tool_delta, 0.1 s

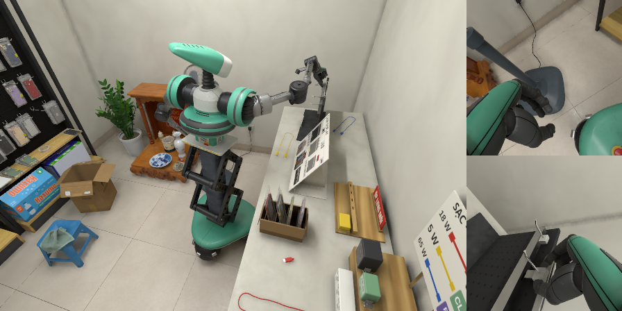R 564 675 1546, 48 86 -18, 34 1 94, 9, tips 15 30 124, 15 64 125, 7 45 63, -10 43 56, -22 42 51. L -277 1272 1515, 7 94 -32, -35 -28 -90, 17, tips 15 -31 124, 24 -62 125, 6 -62 125, -10 -40 66, -21 -39 60. Base. Camera 1828, -3 63 77, 100 5 0

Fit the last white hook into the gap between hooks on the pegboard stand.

R500500504499500500491t501510497i501489497m499500500r500499499l501499500 L500500500500500500501t500500500m500501500r500500500l500500500 B500500500
